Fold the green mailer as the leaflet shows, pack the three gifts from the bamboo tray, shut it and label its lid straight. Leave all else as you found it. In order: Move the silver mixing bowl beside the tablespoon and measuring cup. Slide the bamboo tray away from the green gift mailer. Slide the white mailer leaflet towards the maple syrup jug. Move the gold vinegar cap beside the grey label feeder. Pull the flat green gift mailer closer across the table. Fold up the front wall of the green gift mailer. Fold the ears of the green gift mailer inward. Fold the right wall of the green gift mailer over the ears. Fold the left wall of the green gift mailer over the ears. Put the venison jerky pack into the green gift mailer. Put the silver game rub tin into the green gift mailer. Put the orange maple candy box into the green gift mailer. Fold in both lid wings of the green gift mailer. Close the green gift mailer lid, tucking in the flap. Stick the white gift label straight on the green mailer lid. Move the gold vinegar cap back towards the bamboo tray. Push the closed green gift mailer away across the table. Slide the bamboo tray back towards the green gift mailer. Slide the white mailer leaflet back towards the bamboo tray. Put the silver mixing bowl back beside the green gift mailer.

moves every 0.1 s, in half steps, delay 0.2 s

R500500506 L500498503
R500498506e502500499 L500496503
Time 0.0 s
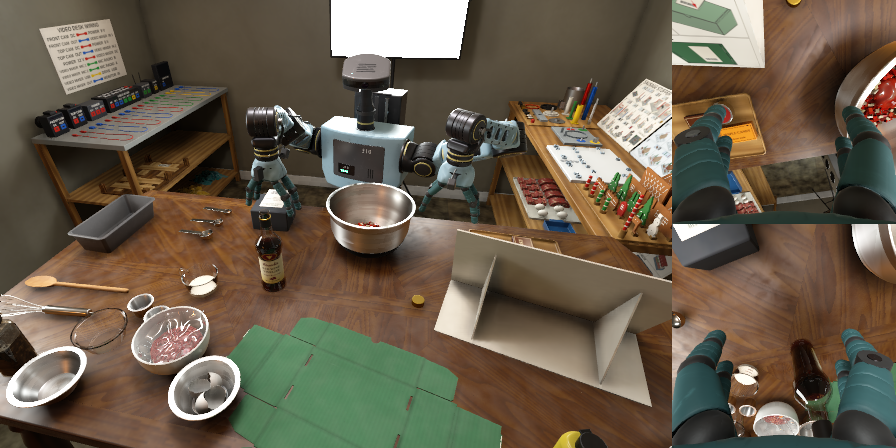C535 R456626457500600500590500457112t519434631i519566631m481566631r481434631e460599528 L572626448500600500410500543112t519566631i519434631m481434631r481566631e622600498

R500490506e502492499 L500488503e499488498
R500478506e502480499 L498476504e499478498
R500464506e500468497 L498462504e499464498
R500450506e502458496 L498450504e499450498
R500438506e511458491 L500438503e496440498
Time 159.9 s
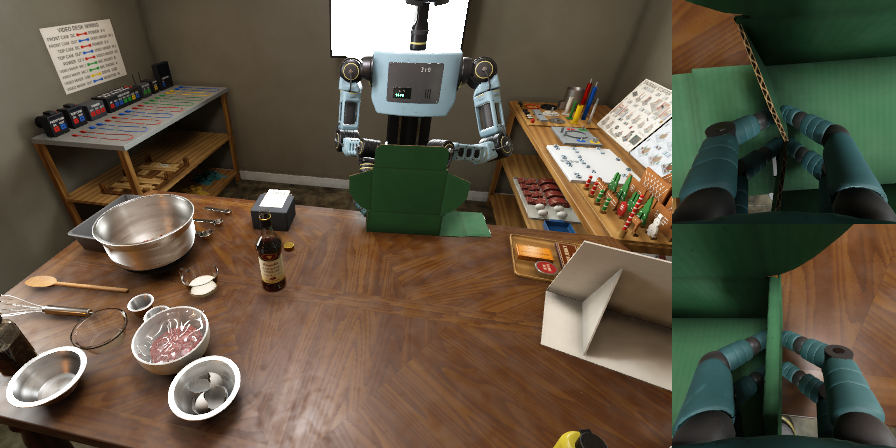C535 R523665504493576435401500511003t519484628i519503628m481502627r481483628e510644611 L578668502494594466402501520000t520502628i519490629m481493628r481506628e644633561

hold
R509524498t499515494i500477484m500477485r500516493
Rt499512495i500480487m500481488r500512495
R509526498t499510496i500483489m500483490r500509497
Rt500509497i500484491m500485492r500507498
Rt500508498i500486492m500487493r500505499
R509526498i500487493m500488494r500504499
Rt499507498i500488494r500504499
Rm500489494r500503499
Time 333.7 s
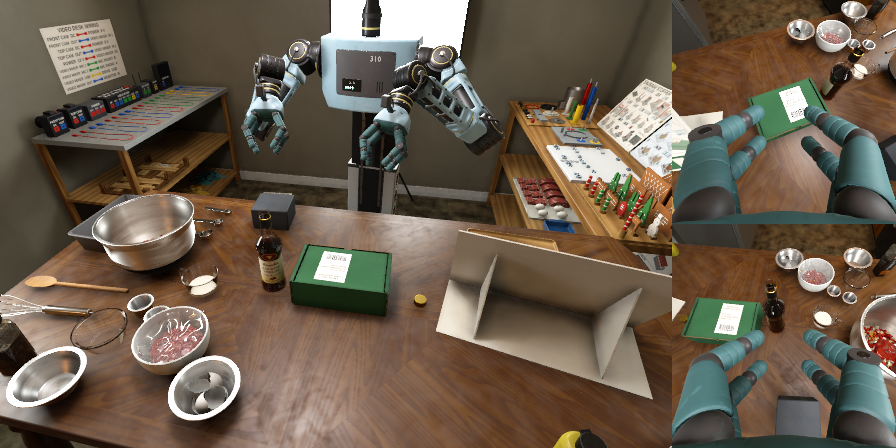C535 R449593473494572431400500509038t518473631i519527631m481527631r481473631e429607561 L520592449462572442416500554038t519527631i519473631m481472631r481527631e601596501

B512434478
B513432478
B513433478
B512434478
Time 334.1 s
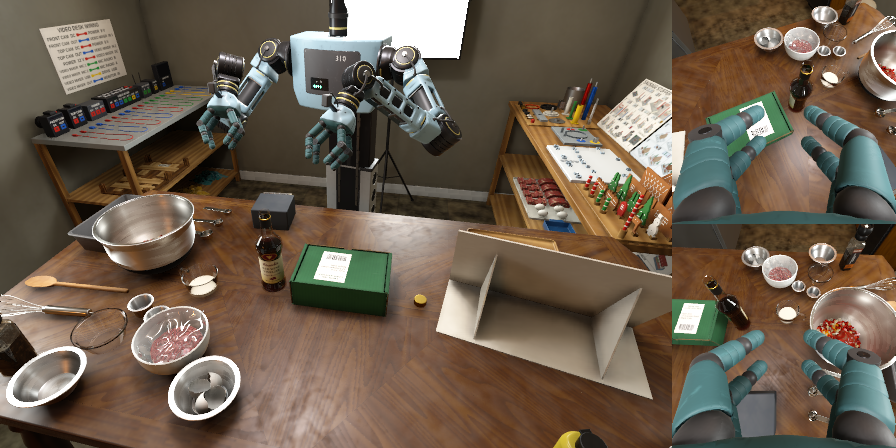C535 R416592482490572431401500514038t518473631i519527631m481527631r481473631e401607571 L486593453459572444419499559038t519527631i519473631m481472631r481527631e569596501

B511437479
B511441481
B511446482
B510452484
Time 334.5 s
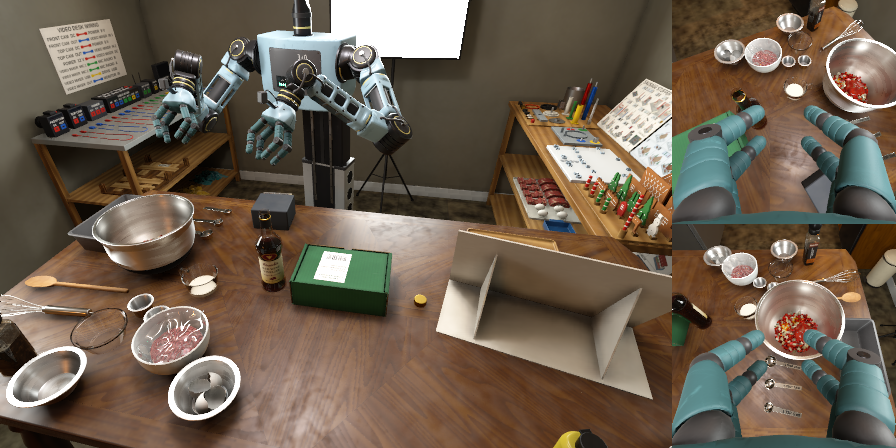C535 R381593494486572432402500521038t518473631i519527631m481527631r481473631e373607583 L449592461455572447423500564038t519527631i519473631m481472631r481527631e536596503

B508459487
B506467490
B505476492
B503485495
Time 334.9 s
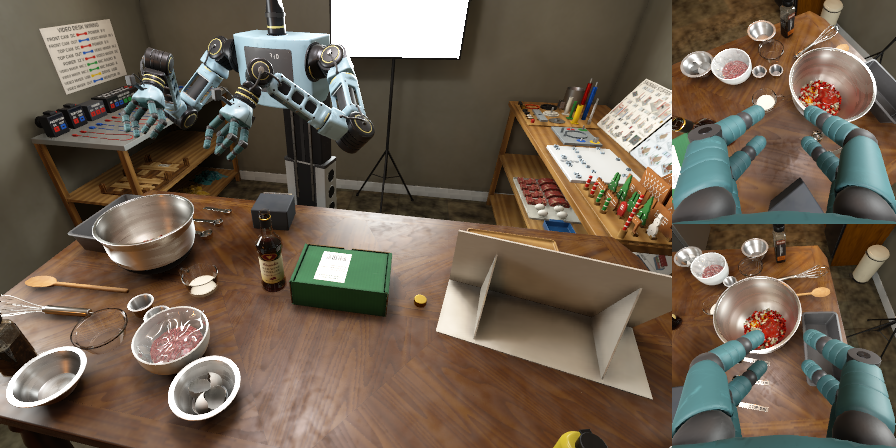C535 R356593504483572432403500525038t518473631i519527631m481527631r481473631e352607593 L422592468453572449426500568038t519527631i519473631m481472631r481527631e511596505

R507498499
hold
hold
hold
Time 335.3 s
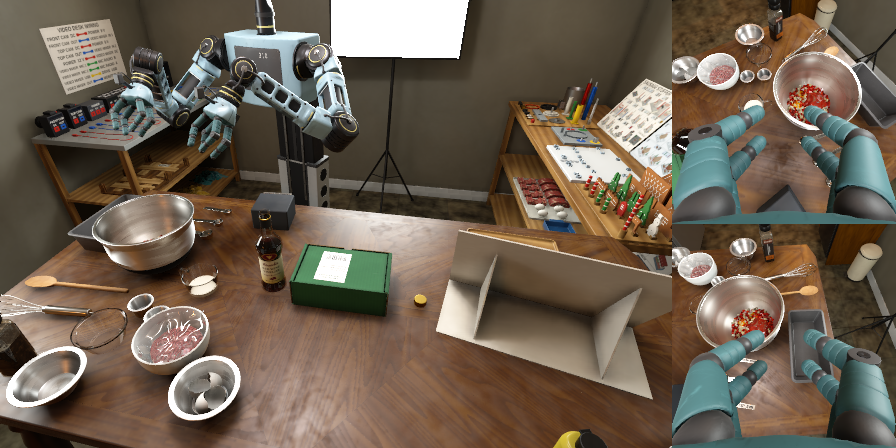C535 R347593508482572433404500527038t518473631i519527631m481527631r481473631e345607597 L413592471452572450427500569038t519527631i519473631m481472631r481527631e503596507

hold
hold
hold
hold
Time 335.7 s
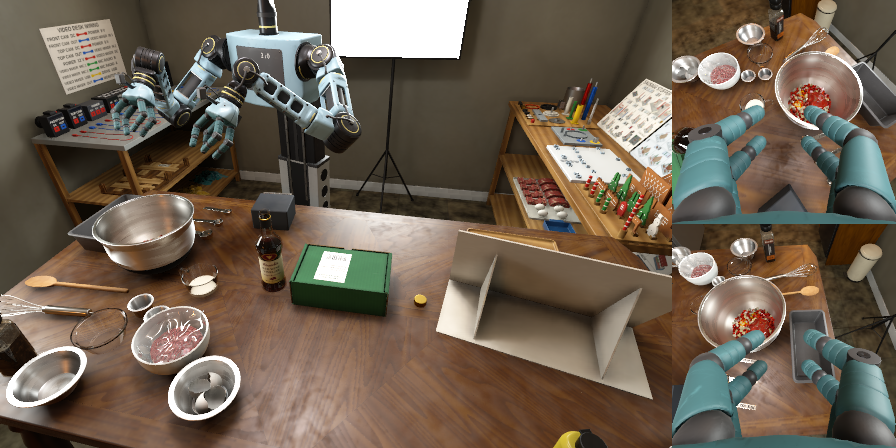C535 R349592507481572433404500527038t518473631i519527631m481527631r481473631e345607597 L414592470452572450427499569038t519527631i519473631m481472631r481527631e503596507

hold
R494530465506506495500 L481532474507494499500
R485564432511514488500 L458564447516486497500
R476592400516520484500 L440592422522480495500
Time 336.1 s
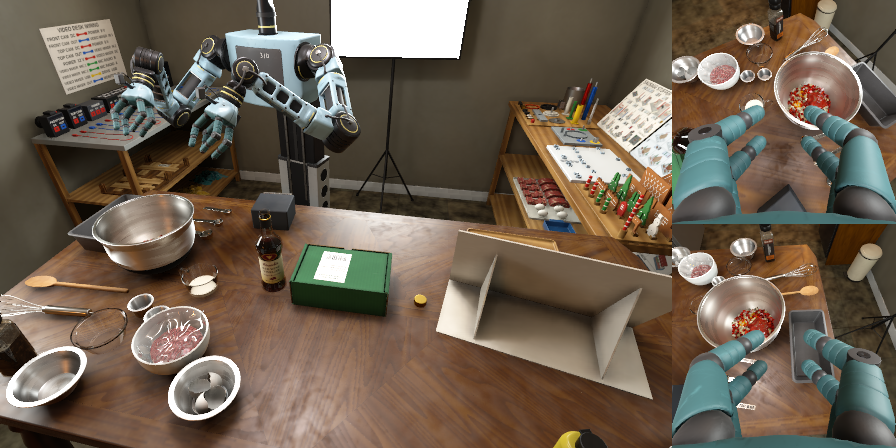C535 R348593508481572433404500527038t518473631i519527631m481527631r481473631e345607597 L414592471452572450427500569038t519527631i519473631m481472631r481527631e503596507

R473604387517522483500 L431606412525478492500
R473608384517522483500 L430610410525478492500
R477606389516522481500 L432610413523478493500
R480606399514522483500 L437610422522478495500
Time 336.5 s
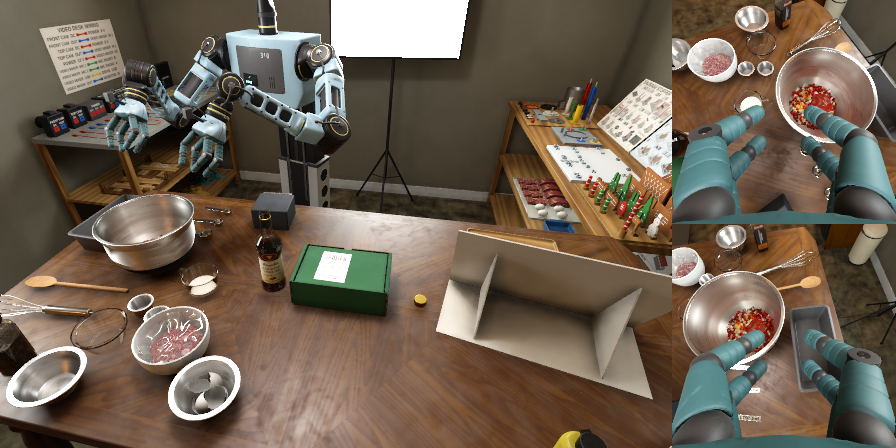C535 R345604495482578440406504534038t518473631i519527631m481527631r481473631e349606590 L407604461458578454422495562038t519527631i519473631m481472631r481527631e494597506

R485608411512518487500 L445610434517482496500
R493608436508514491500 L458608457512486498500e434492509
R499604462 L472604479
R504590483 L486590496
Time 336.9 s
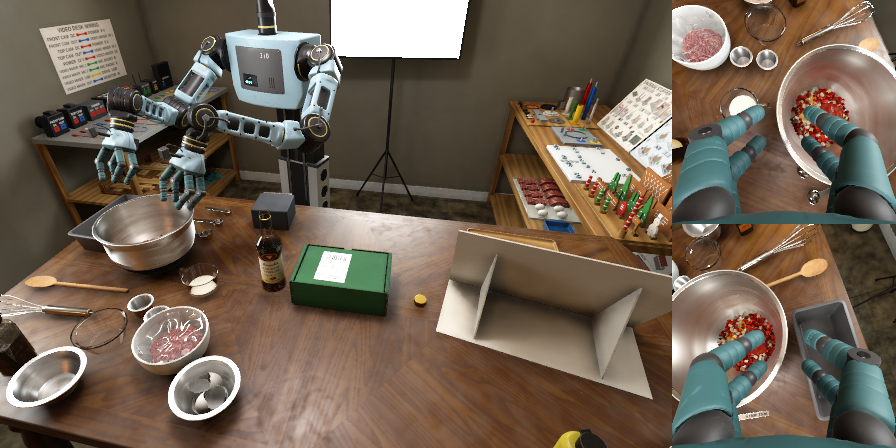C535 R341621479483585449411509545038t518473631i519527631m481527631r481473631e355602578 L397621447466585460415490552038t519527631i519473631m481472631r481527631e479596507

R505576496 L495574504
R506564500e507506502 L500562506
R501554502 L500554503
R500538503500500500500 L500538503500500500500
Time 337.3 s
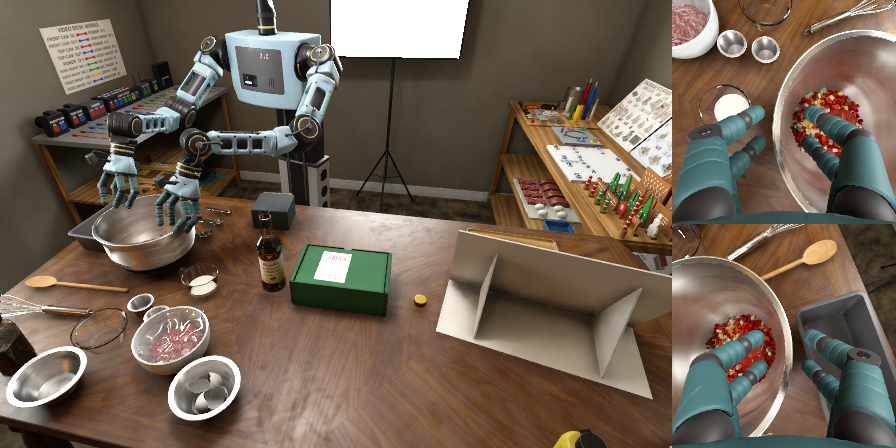C535 R341635473483586452413510549038t518473631i519527631m481527631r481473631e359602575 L393636444467586461413489549038t519527631i519473631m481472631r481527631e474597509

R500522503
hold
hold
hold
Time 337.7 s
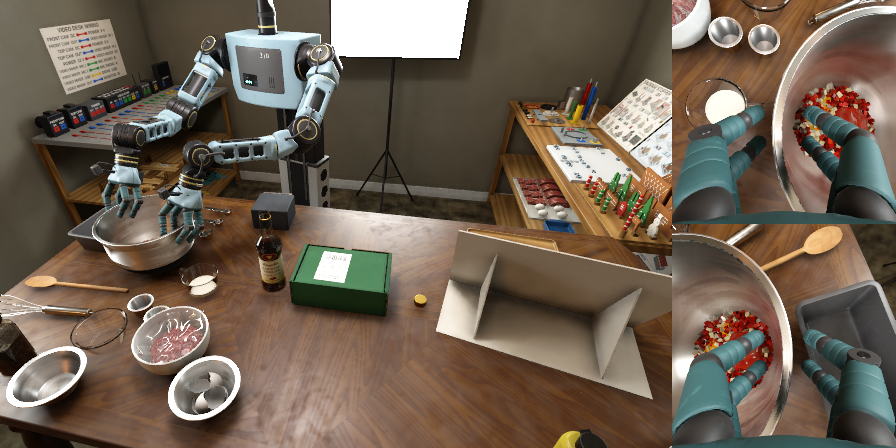C535 R341643473483586452413510549038t518473631i519527631m481527631r481473631e360602576 L393643444467586461413489549038t519527631i519473631m481472631r481527631e474599510

hold
hold
hold
R501496502
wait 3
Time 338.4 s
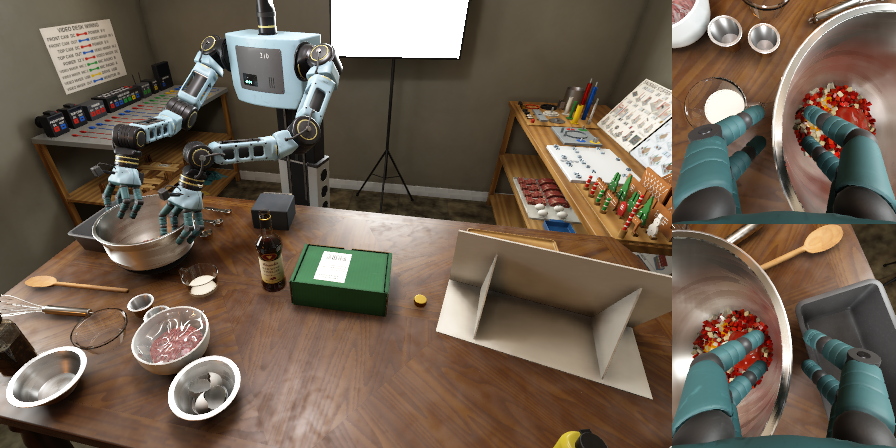C535 R341643473483586452413510549038t518473631i519527631m481527631r481473631e360602576 L393643445467586461413489549038t519527631i519473631m481472631r481527631e474599510

R503498503
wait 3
Rt500504501i500496501m500495500r500504501 Lt500495500i500505500m500505500r500495500
hold
Rt500505500i500496500m500495500r500505500 Lt500495500i500505500m500505500
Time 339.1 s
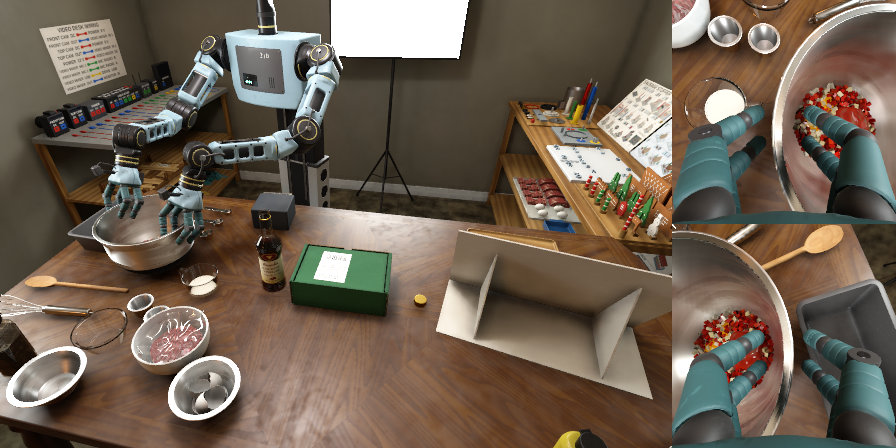C535 R341643473483586452413510549038t518473631i519527631m481527631r481473631e360602576 L393643445467586461413489549038t519527631i519473631m481473631r481527631e474599510

Rt500506500i500495500m500494500r500506500 Lt500495500i500505500m500505500r500495500
Rt500506500i500494500m500495500r500506500 Lt500495500i500505500m500505500r500495500
Rt500505500m500495500r500505500 Lt500495500i500505500m500505500
Rt500506500i500495500m500495500r500506500 Lt500495500i500505500m500505500r500495500
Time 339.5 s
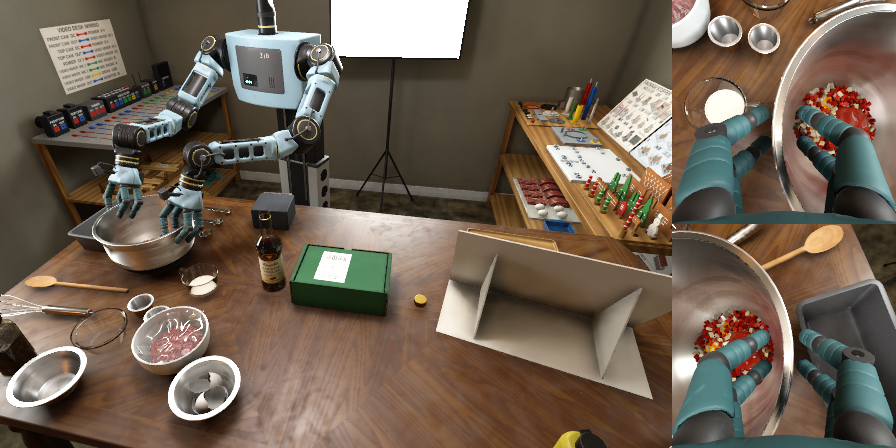C535 R341643473483586452413510549026t518480631i519522631m481521631r481479631e360602576 L393643445467586461413489549025t519520631i519479631m481479631r481521631e474599510

Rt500506500i500494500m500495500r500506500 Lt500495500i500505500m500505500r500495500
Rt500506500i500494500m500495500r500506500 Lt500495500i500505500m500505500
Rt500506500i500494500m500495500r500506500 Lt500495500i500505500m500505500r500495500
Rt500506500i500494500m500495500r500506500 Lt500495500i500505500m500505500r500495500
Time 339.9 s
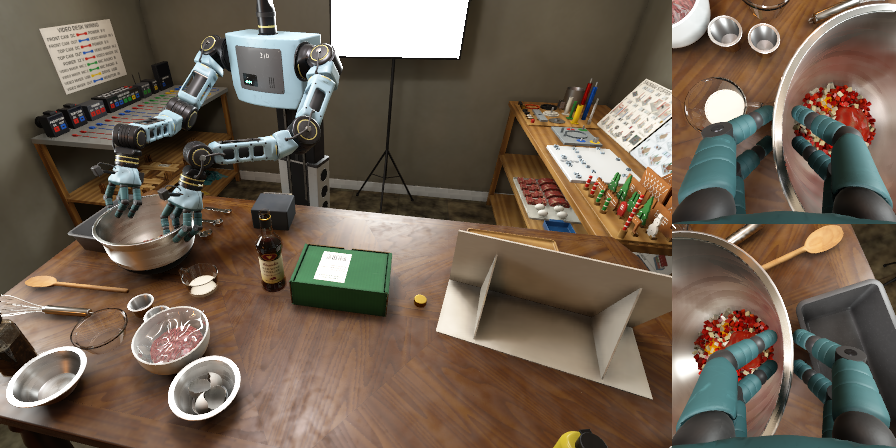C535 R341643473483586452413510549013t518487631i519516631m481515631r481486631e360602576 L393643445467586461413489549013t519514631i519485631m481484631r481516631e474599510

Rt500504500i500494500m500495500r500506500 Lt500495500i500505500m500505500
Rt500500499i500494500m500495500r500506500 Lt500495500i500505500m500505500r500495500
Ri500494500m500495500r500501500 Lt500495500i500505500m500505500r500495500
Rt500507497i500493497m500493497r500509496 Lt500500499i500501500m500505500
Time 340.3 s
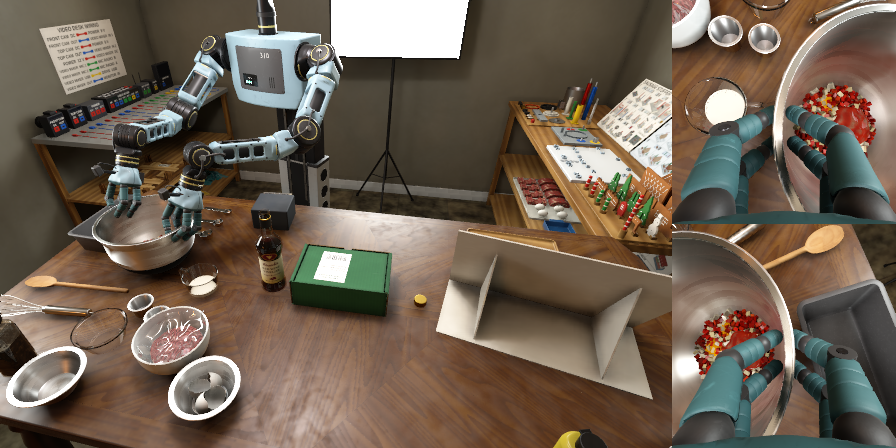C535 R342643473483586452413510549001t518491632i519509631m481510631r481491632e360602576 L393643445467586461413489549002t519509631i519490631m481490631r481511631e474599510

Rt500518492i500479488m500479488r500524486 L501500502i500500499m500501499r500495500
Rt500527485i500468476m500467476r500537473 Lt500488495i500517492m500516492r500486493
R500498503t500528482i500465471m500464472r500539469 Lt500478488i500531481m500529481r500472482
Rm500465472 Lt500472482i500538471m500538470r500463470
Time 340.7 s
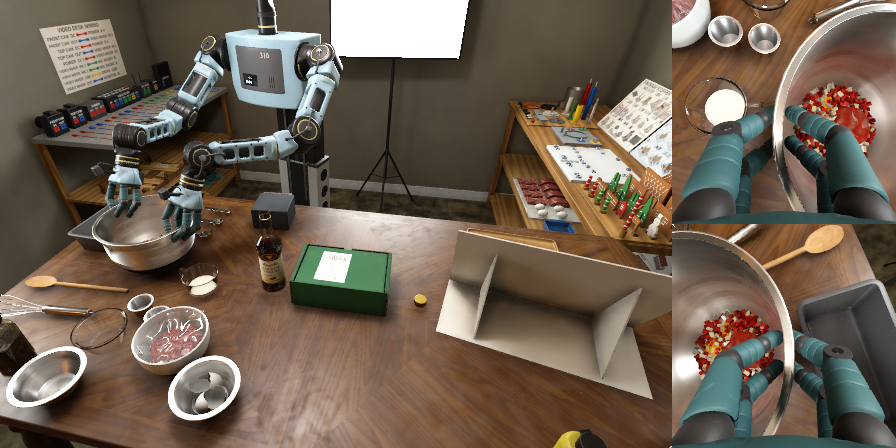C535 R342643473483586452413510549000t518493631i519506631m481507631r481493631e360602576 L393643444467586461413489549001t519508631i519491631m481492632r481508632e474599510

Rt501527483 Lm500537471r500464471
Lt500474483
Lr500465472
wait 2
R498486504 L503486503
R498472504 L503472503
R498452504 L503452503
R500432506 L503432503
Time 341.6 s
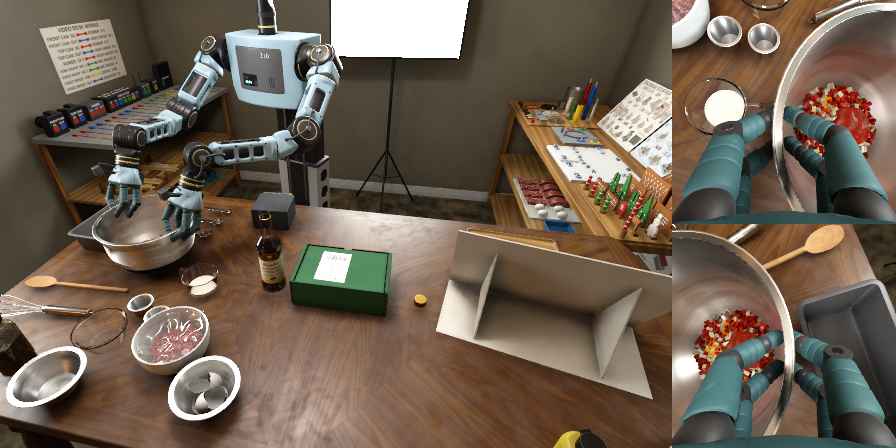C535 R342643473483586452413510549000t519493631i519505631m481506630r481494631e360602576 L393643444467586461413489549000t518506630i519493631m481494631r481506631e474599510

R502418506 L504418505
R502408506 L504408505
R501400507 L504402505
R505398512t500526484 L508398509e498466479
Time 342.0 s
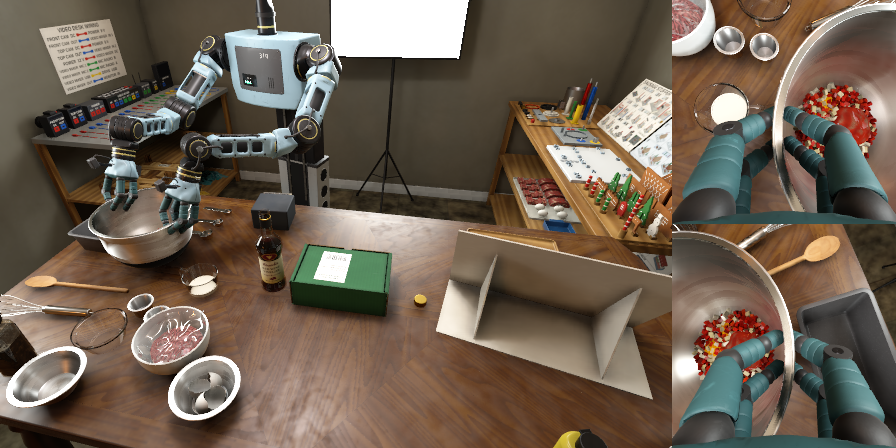C535 R341635473484586452413510548000t519493631i519505631m481506630r481494631e359601575 L393636444467586461413489549000t518506630i519493631m481494631r481506631e474598509

R514406530 L518406527
R528420552 L530420548
R539446574e486526533 L542444572
R546466589e486538546 L549466587
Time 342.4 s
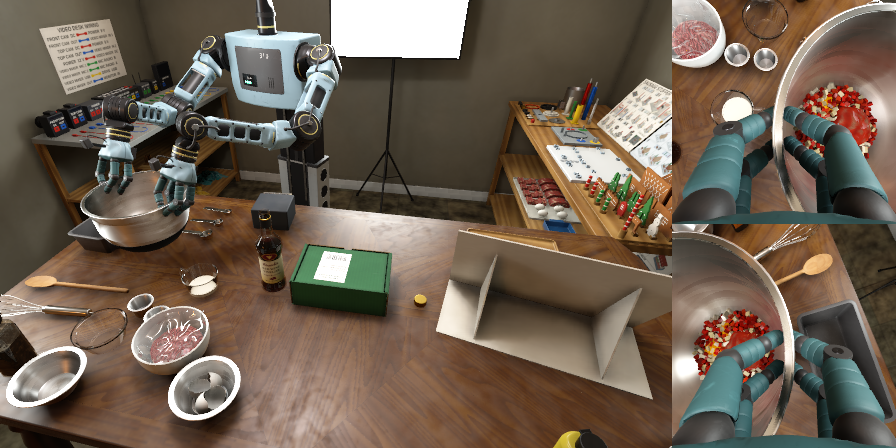C535 R342621474483586452413510548000t518493631i519505631m481506630r481494631e357598574 L393622445467586461413489549000t518506630i519493631m481494631r481506631e475594506

R553484597 L556482594
R553492597 L557492596t501475484r500464471
R550496591 L553494588
R544496583 L547496581
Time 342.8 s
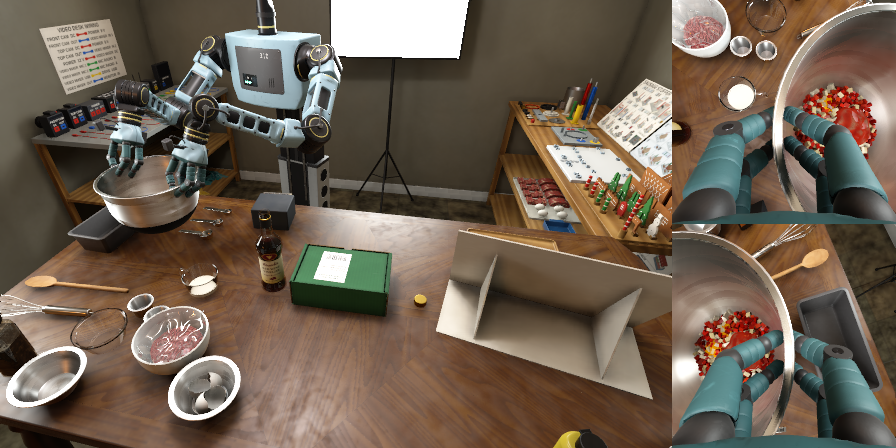C535 R348615485483586451413510549000t518493631i519505631m481506630r481494631e355604580 L400615457467586461414489549000t518506630i519493631m481494631r481506631e483597507

R539496574 L542496572e540516511
R534496568 L537496566
R526496549 L529496546
L519494529
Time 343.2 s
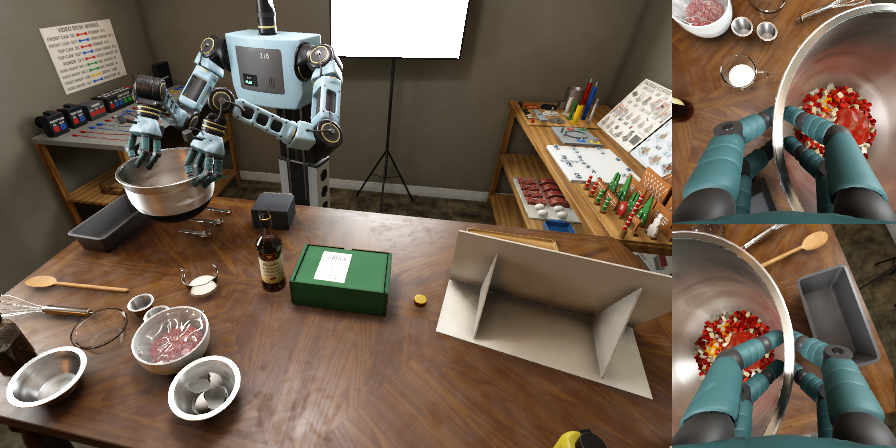C535 R356615498483586451413511548000t518493631i519505631m481506630r481494631e356610588 L407615469467586461414489549000t519506630i519493631m481494631r481506631e491602510

R506496516
hold
hold
L503494503
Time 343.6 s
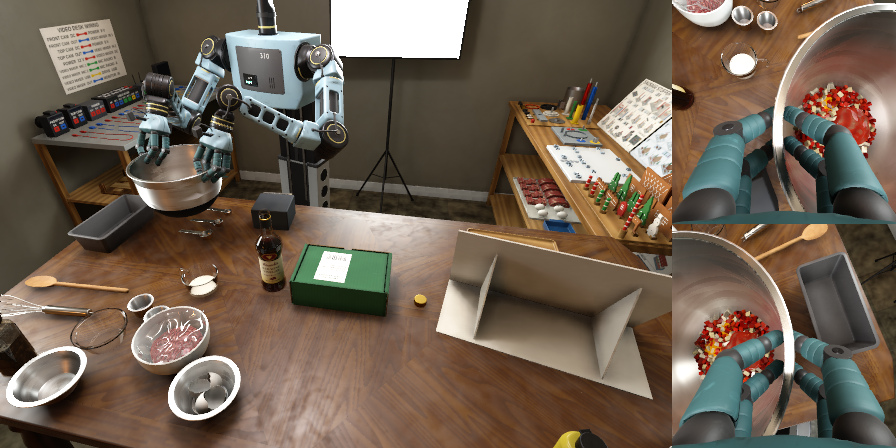C535 R359615503483586452413511548000t518493631i519505631m481506630r481494631e356613591 L410615475467586461414489549000t519506630i519493631m481494631r481506631e494603511

Rm500466473r500538468 B499501501
B494506507
B484516517
B473527529
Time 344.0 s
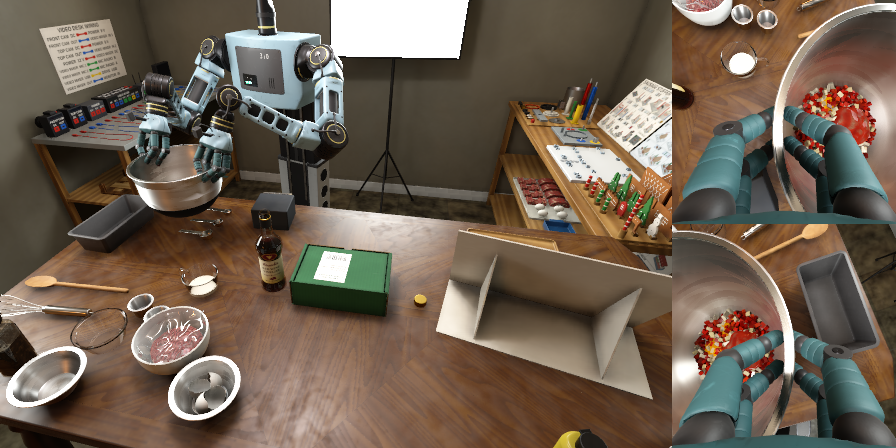C535 R359615503484586452413511548000t518493631i519505631m481506630r481494631e357613591 L410615475467586461413489549000t519506630i519493631m481494631r481506631e495603511

B464535538
B460539542
B460538541
B465533536
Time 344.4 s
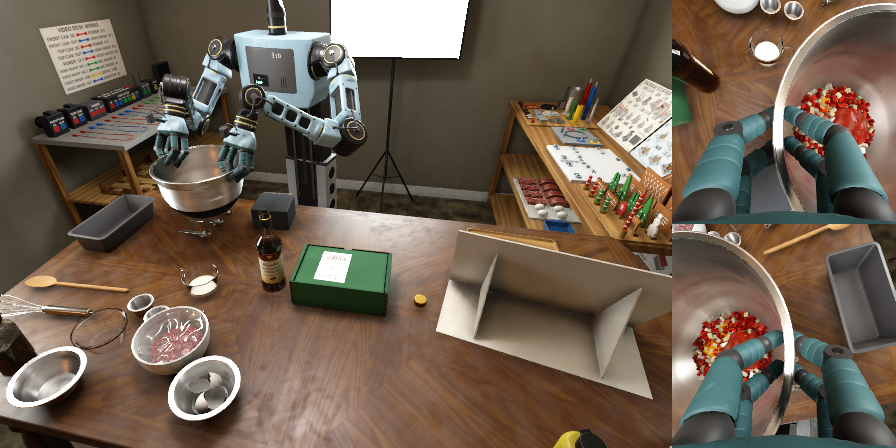C535 R379616501488586451410511542000t518493631i519505631m481506630r481494631e371613588 L432616476471586459410490542000t519506630i519493631m481494631r481506631e516603519

Lt500475485r500464470 B474525527
B486514515
B496507506
B500510503
